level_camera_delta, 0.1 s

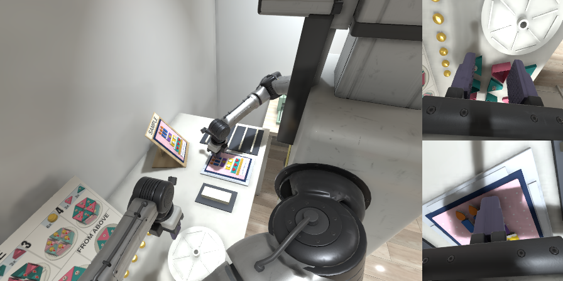R -2 737 714, -10 99 7, 59 0 80, 0. L -147 579 271, 0 100 0, 94 0 -34, 44. Base. Camera 763, -2 67 74, 100 4 0

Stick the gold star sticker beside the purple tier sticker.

R501499499500500500501 L500500500 B500500500
